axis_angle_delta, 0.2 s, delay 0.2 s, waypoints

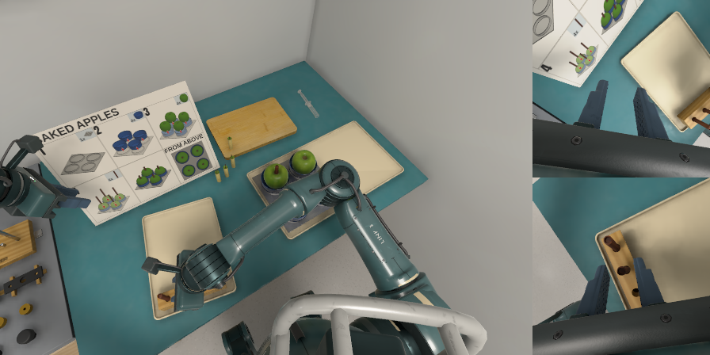R 313 200 118, 12 48 -87, 96 -27 -1, 31. L 550 331 249, 21 -31 -93, -84 -55 0, 32. Base. Camera 161 54 774, 46 -21 -86, -39 -92 2

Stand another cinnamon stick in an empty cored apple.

right position: 0.0 0.1 -1.1; rotation: -0.99 0.15 0.02 0.6
left position: 0.0 -0.1 0.0; rotation: -0.55 -0.71 0.44 0.3
base: 0.0 0.0 0.0
